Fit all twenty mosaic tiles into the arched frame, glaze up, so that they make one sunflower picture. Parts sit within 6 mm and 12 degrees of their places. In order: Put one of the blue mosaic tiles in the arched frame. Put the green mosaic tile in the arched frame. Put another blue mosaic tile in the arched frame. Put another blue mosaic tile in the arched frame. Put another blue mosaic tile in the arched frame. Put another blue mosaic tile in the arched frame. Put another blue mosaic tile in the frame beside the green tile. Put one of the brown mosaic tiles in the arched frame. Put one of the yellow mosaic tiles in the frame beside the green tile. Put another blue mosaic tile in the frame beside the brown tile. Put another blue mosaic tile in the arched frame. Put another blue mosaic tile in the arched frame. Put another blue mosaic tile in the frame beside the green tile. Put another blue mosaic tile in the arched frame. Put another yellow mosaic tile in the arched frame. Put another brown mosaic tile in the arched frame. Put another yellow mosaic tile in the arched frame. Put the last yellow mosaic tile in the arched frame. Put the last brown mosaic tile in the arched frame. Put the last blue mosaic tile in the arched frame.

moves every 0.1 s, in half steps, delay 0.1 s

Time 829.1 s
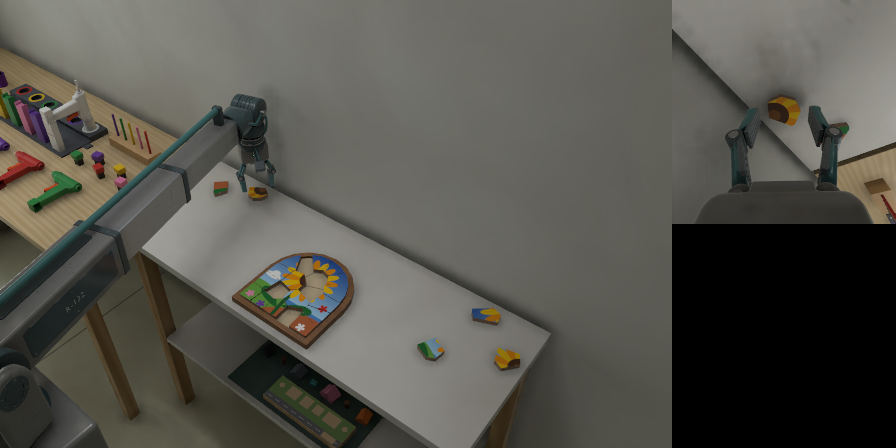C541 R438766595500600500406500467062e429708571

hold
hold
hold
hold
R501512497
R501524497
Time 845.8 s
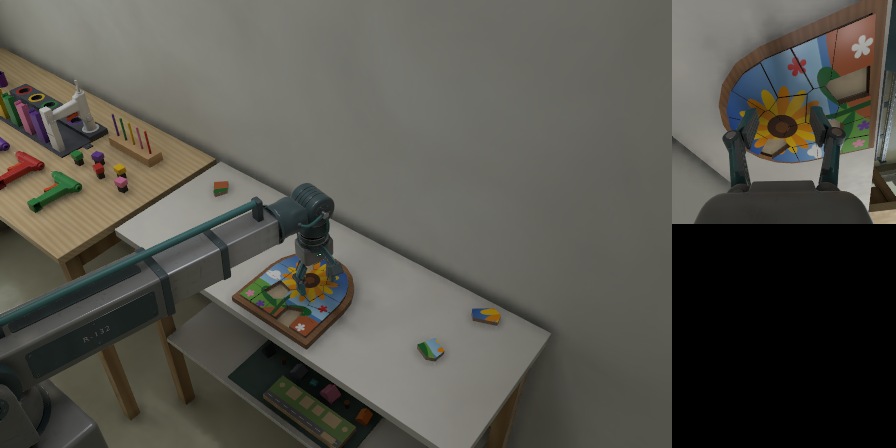C541 R482766503500600500416500446066e462708487

R630484480500540500500
R652488476500548500504
R665492475500556500500
R671496474499558498500
R671498474499560498500
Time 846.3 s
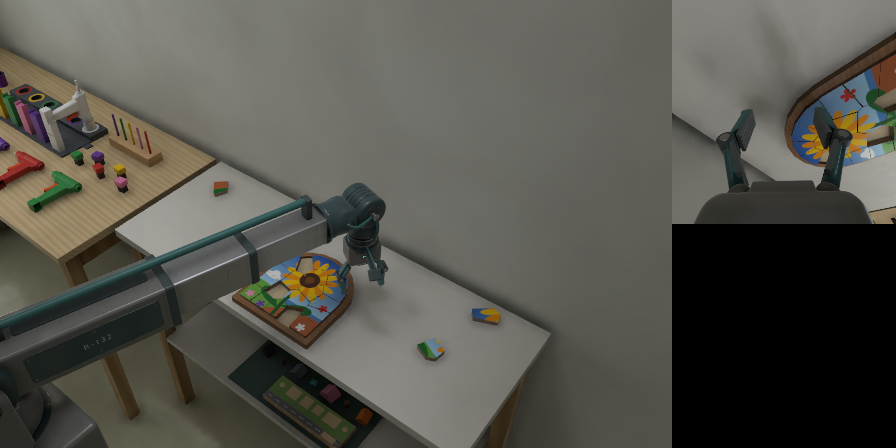C541 R510763498499600500403500474075e486706485

R671500474499562498500
R670500472500562500500
R673502472500562500500
R671504474500558500500
R668508473499554498500
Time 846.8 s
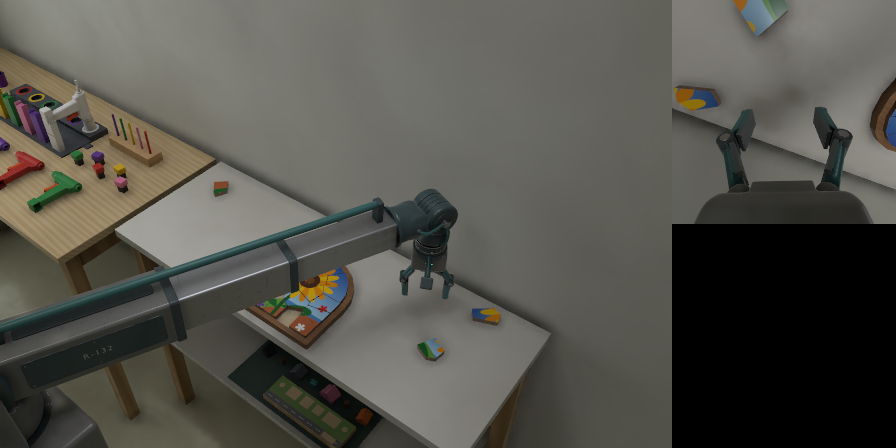C541 R545763492499600500402499517075e519706481

R650514474499546498500
R628518479501538497500
R594522485502526499500
R562522490502518499500
R534518494
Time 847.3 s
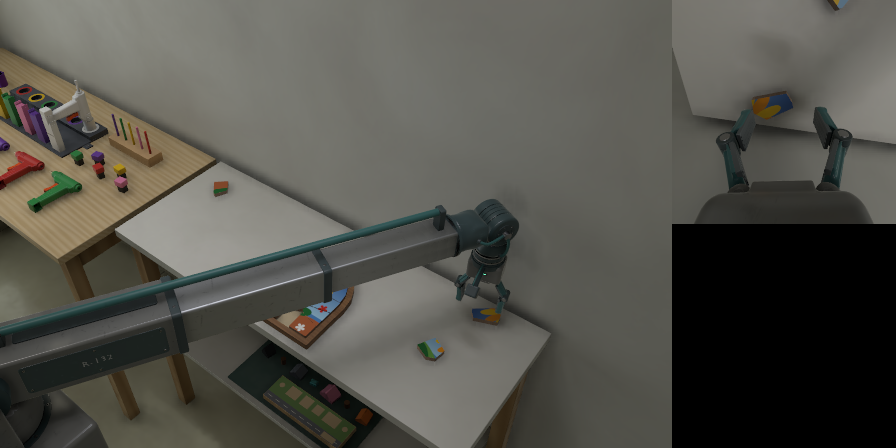C541 R572766487500600500410500544075e547708478

hold
R504502500
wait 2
R500512500
R500526500
R500534500
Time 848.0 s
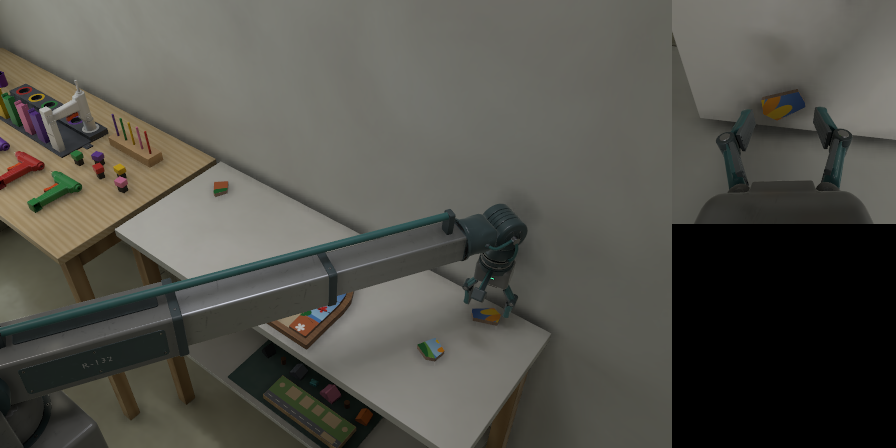C541 R575768487500600500412500547075e551710477

R500532500
hold
R500512500
hold
R500502500500500500483
